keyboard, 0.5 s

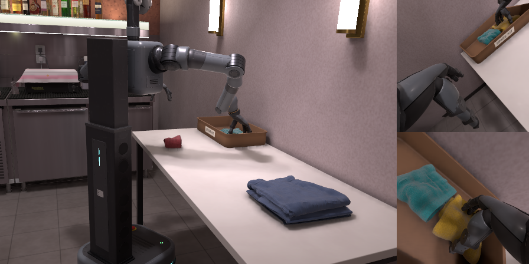R 248 527 1988, -13 99 -6, 91 15 38, 86, tips 17 -3 124, 28 100 124, 6 100 124, -17 100 121. L -226 378 2270, -1 100 0, -95 0 -31, 96, tips 17 13 122, 29 -106 123, 6 -107 125, -18 -107 121. Base. Camera 1367, 1 25 97, 100 -4 0

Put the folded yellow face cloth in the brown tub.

R> d1 z4 thumb 0 -1 0 index 0 -1 0 middle 0 -1 1 ring 0 -1 0
